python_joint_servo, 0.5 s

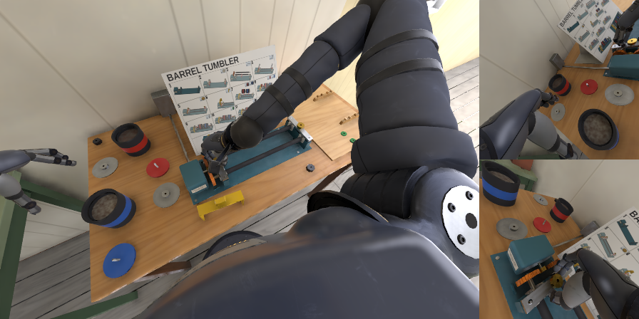R joints 113 36 -132 137 37 -50 92, 401 -80 921, 0 -1 -100, 85 53 -1, 34, tips 15 22 124, 24 71 126, 6 71 125, -10 41 65, -21 38 58. L joints 62 87 -52 129 88 -63 13, 430 301 1041, 0 0 -100, -87 50 0, 96, tips 15 12 123, 21 -106 124, 4 -106 125, -13 -107 122, -28 -104 102. Torso joints 690. Base. Camera 112 -30 1387, 47 -22 -85, -43 -90 0
right.servo_j([1.966, 0.628, -2.302, 2.390, 0.652, -0.877, 1.602])
right.gripper.move(0.034)
right.move_thumb(0.015, 0.022, 0.124)
right.move_index(0.024, 0.071, 0.126)
right.move_middle(0.006, 0.071, 0.125)
right.move_ring(-0.010, 0.041, 0.065)
right.move_little(-0.021, 0.038, 0.058)
left.servo_j([1.082, 1.521, -0.905, 2.244, 1.530, -1.091, 0.220])
left.gripper.move(0.096)
left.move_thumb(0.015, 0.012, 0.123)
left.move_index(0.021, -0.106, 0.124)
left.move_middle(0.004, -0.106, 0.125)
left.move_ring(-0.013, -0.107, 0.122)
left.move_little(-0.028, -0.104, 0.102)
torso.move(0.690)
base.move(0.000, 0.000, 0.000)

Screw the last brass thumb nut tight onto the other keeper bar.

right.servo_j([2.121, 0.618, -2.498, 2.288, 0.753, -0.364, 1.137])
right.move_thumb(0.015, 0.023, 0.124)
right.move_middle(0.006, 0.071, 0.126)
right.move_ring(-0.010, 0.041, 0.066)
right.move_little(-0.021, 0.039, 0.060)
left.servo_j([1.083, 1.520, -0.904, 2.247, 1.529, -1.094, 0.224])
